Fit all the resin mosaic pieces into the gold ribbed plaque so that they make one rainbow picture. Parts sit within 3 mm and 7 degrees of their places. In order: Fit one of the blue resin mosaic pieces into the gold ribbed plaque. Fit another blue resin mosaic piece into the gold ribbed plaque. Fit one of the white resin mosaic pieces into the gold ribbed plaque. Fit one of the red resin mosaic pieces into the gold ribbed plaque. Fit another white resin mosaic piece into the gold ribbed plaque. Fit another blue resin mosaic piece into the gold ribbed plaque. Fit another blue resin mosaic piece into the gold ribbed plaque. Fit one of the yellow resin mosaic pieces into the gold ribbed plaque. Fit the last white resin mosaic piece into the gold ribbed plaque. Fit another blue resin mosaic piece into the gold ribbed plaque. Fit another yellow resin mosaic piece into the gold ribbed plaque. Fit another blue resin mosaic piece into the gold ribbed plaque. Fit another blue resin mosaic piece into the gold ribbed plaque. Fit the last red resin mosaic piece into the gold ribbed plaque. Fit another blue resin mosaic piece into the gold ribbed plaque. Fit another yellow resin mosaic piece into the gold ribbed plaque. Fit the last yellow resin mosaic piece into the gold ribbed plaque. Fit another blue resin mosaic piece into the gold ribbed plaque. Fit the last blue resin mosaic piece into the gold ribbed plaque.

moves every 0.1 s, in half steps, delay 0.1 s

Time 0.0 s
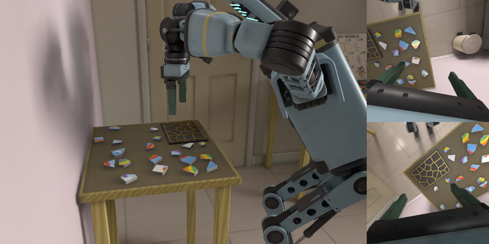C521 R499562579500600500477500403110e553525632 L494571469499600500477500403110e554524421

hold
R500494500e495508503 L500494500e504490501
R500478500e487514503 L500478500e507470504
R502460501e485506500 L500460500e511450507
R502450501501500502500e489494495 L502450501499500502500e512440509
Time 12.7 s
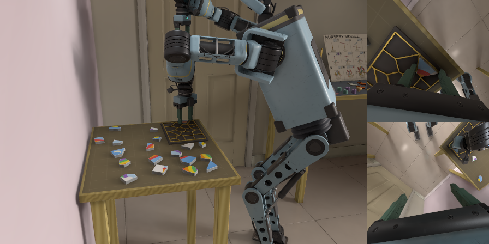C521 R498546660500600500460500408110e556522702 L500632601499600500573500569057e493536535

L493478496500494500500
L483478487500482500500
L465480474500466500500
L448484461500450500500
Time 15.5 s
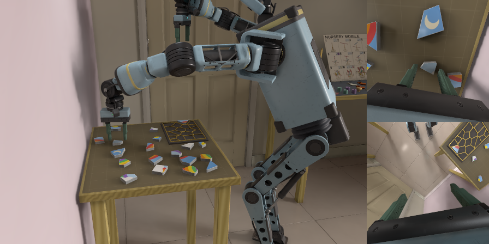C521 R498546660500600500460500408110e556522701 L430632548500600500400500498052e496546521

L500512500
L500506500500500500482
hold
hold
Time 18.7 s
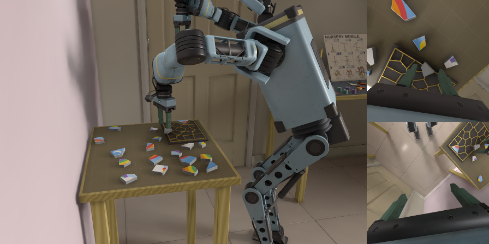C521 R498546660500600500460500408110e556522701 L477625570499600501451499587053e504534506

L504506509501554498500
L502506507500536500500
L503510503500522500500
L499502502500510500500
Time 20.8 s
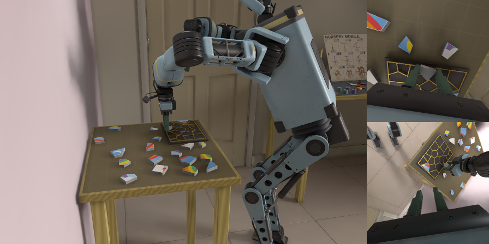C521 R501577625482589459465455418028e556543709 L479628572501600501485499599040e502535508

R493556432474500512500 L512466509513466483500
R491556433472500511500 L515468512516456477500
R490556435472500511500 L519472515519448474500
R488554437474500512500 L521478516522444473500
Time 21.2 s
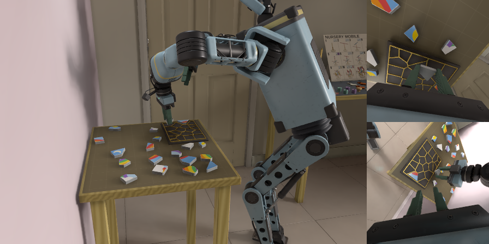C521 R499590611475577442469437429028e555557707 L481621574512598512460494592040e505535504

R484552436474500512500 L521482516522444473500
R484550438477500510500 L521488516520446472500
R482548442481500507500e498548462 L519490515520448472500
R482540450488500505500 L515494512518456478500
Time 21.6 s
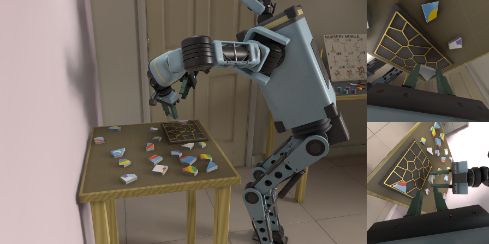C521 R496603595470561427476421444028e555575699 L486616578523590537422494562040e511539495

R484532459493500504500 L512496509515464483500
R491524473 L511498507510474486500
R493510486 L507498504506484491500
R498504493
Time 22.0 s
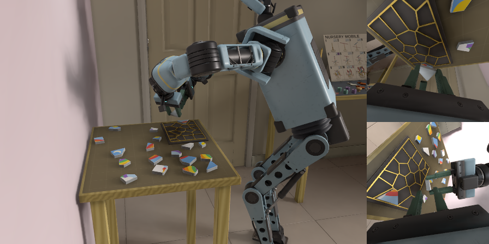C521 R493608587468557424478418447028e554578694 L489615580523583551409499542040e514541491

R499502498
hold
hold
R497504495
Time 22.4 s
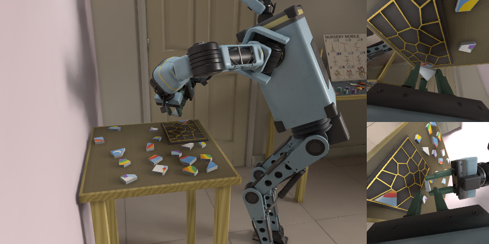C521 R492609586468557424478418447028e553579692 L489615580522582553408500539040e515541490

R495510488
R491516481498500501500
R490518477
R490518477
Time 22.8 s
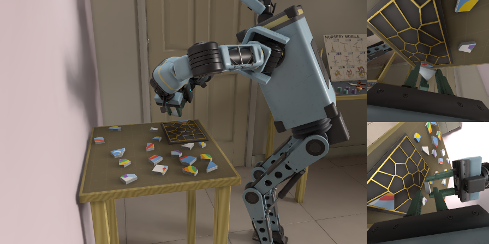C521 R491612583468556424478417448028e553580690 L489615580522582553408500539040e515541490

R491516479
R493512486
R496506493498502499500
hold
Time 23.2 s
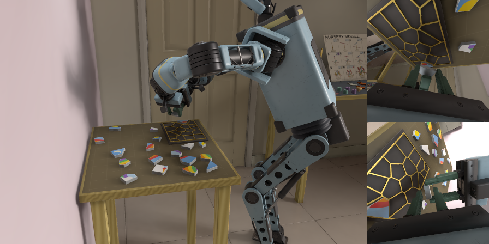C521 R489615579468556424478417448028e552582685 L489615580522582553408500539040e514541490

hold
R500500500
R500500500500500500479
hold
hold
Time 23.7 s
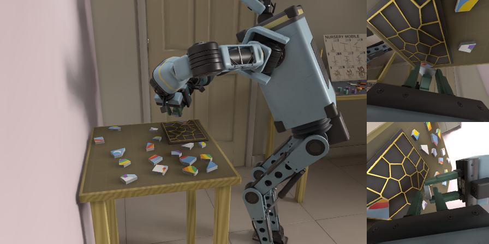C521 R489615579467556424478417449021e552582685 L489615580522582553408500539040e515541490

hold
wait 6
L500500500500500500523
hold
hold
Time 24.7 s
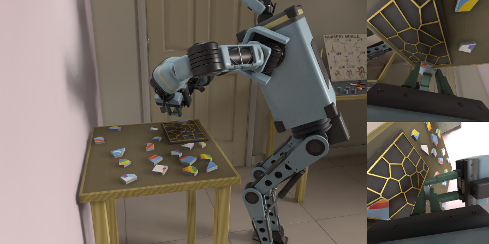C521 R489615579467556424478417449010e552582685 L489615580522582553408500539040e514541490

hold
hold
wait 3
R500500500499502496500
R500500500495510488500
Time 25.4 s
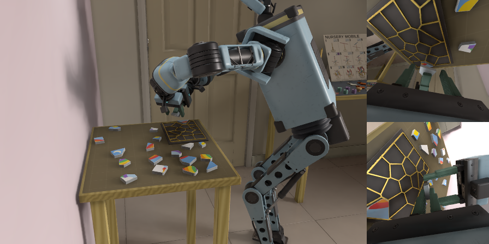C521 R489615579468556424477417449010e552582685 L489615580522582553408500539063e514541490

R498500499488520474500
R500500500482528460500
R500500500478538449500 L500498500498500499500
R500500500473546437500 L500498500498500501500
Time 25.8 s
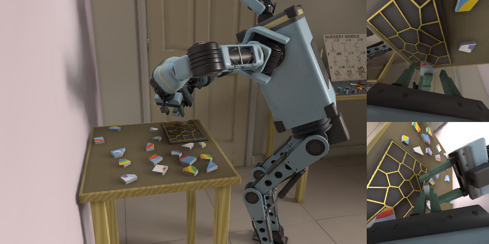C521 R489615579468556423451421464010e553584684 L489615580522582553408500539063e514541490

R500500500469550430500 L500500500498500501500
R500502500470552428500 L498500499
R500500500470554428500
R500500500470554428500
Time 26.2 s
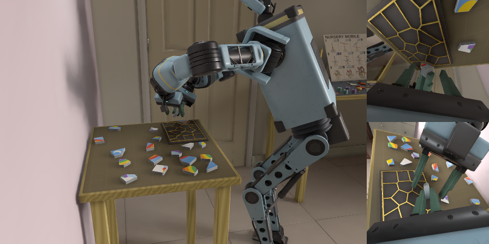C521 R489615579468556424411455505010e555589682 L489615580522583551408500539063e514541491

R500500500470552428500
R500500500470552428500e509520488
R500500500470554428500
R500500500469554430500
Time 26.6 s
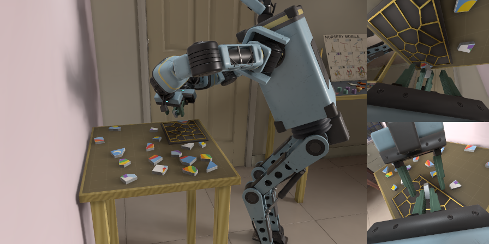C521 R489615579468556424415519550010e558595679 L489615580522583551408500539063e514541491

R500500500469552430500
R498500499470552428500
R498500499468554427500
R500502500470554428500 L501500498
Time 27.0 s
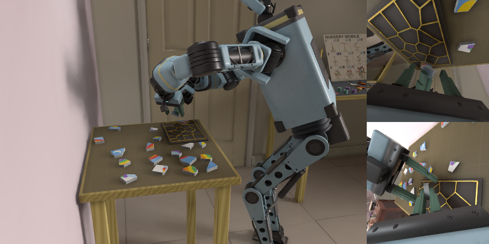C521 R489615579468556424456563564010e560599676 L489615580522583551408500539063e514541491

R500500500472548435500 L501500498500500500490
R500500500477540446500
R499502502484530460500
R500500500488520474500
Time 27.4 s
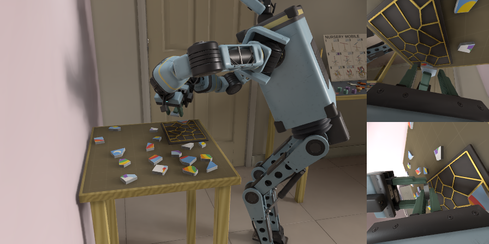C521 R489615579468556424510582556010e563604671 L489615580522583551408500539053e514541490

R500500500493510486500
R500500500498504493500
R500500500
hold
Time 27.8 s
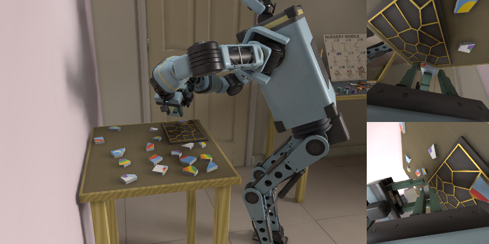C521 R489615579468556424522583552010e564605670 L489615580522583551408500539053e514541490

hold
L499502502
L499502504499502502482
hold
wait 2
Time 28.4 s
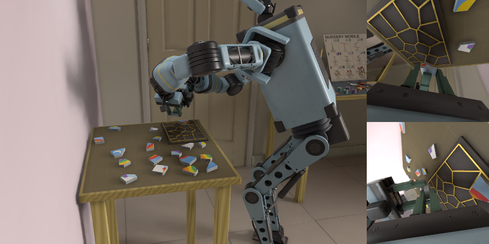C521 R489615579468556424522583552010e564605670 L489615580522583551408499540040e514540491

hold
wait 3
R500500500500500500517
hold
hold
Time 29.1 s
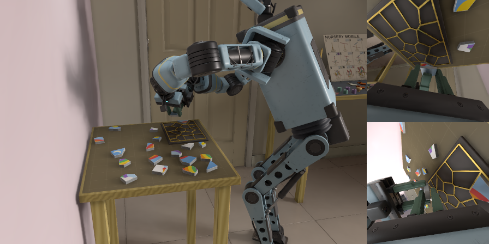C521 R489615579468556424522583552024e564605670 L489615580522583551408499540040e514540491

hold
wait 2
R503496505
R507490514
R513480530
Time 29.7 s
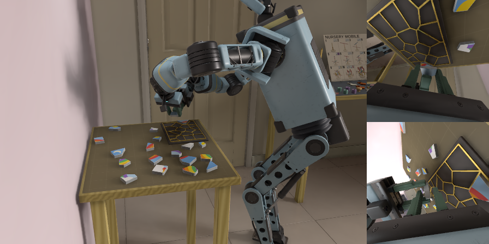C521 R489614580468556424522583552027e564605670 L489615580522583551408499540040e514540491

R517470544
R523464560502500499500e507494558 L504500501498494499500
R528460574507500498500 L508500502496482501500
R527460578512498495500 L514500502491468504500
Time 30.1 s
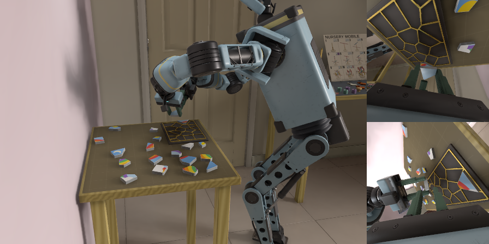C521 R494608591468557425523582553027e566605679 L489615580520584551407500537040e514540491

R525466571514498493500 L518500501487458503500
R524472564517500492500 L520500503487452503500
R520480557519500491500 L520500503487450501500e504476501
R515484552519500491500 L520498503486450498500e495474509
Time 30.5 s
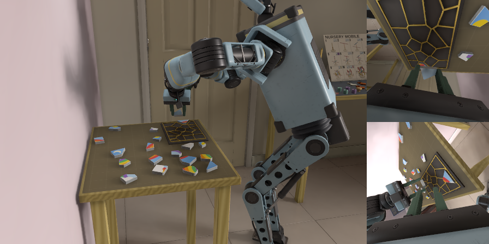C521 R499601606471567432526574562027e566600691 L493616581502588547400499506040e517538488

R514488547519500491500 L520500503485450496500
R514486547519500493500 L520500503485448496500
R515490554521500491500 L522502502485442494500
R518490558523498490500 L524502502483438493500
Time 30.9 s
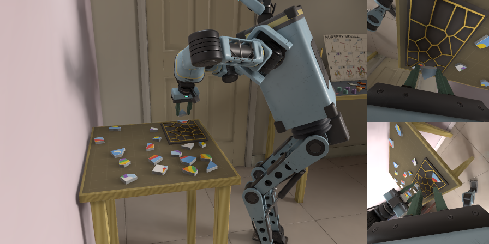C521 R502598617475578442531563571027e564594697 L497615581488593535405500468040e515533492

R518492563524498488500 L526506503482434489500e461484554
R519494569526500488500 L530514506483426485500
R519498577530500487500 L532522504484420483500
R521500584533500486500e500454539 L534528503487414480500
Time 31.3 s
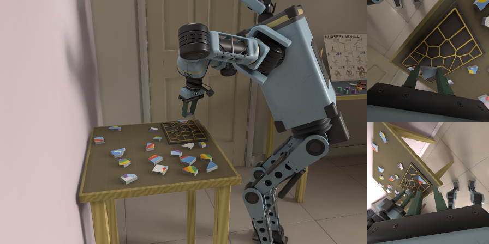C521 R506596632482589458535545582027e563586704 L504618582483598515434500425040e506529504

R523504591533500486500e504432555 L536534503490410477500
R523510593535500485500e508414562 L534536505494418478500
R520512594535500485500e512410555 L526532505496434482500
R517512583528500487500e514428541 L518526503499454487500
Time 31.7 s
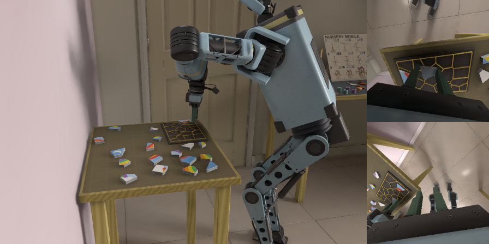C521 R511598652493598483539519590027e564572715 L511625583495600501490500401040e499532516

R515514566523500490500e512458524 L510518501500472492500
R510512546517500492500e507478512 L506510500501486496500
R505506528510500494500e502480507
R502504515505500497500 L500500500500500500500
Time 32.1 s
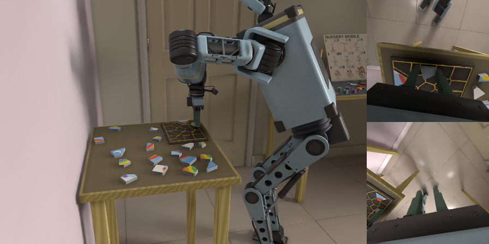C521 R514600665500600498540502592027e567561721 L513628583500600500509500400040e498535518

hold
hold
hold
L498506499
R500500500 L498514499
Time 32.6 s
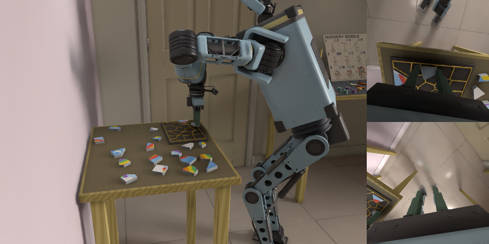C521 R514600666500600500540500592027e567560722 L513628583500600500509500400040e498535518

L500516500
L500514500
L500510500
L500508500
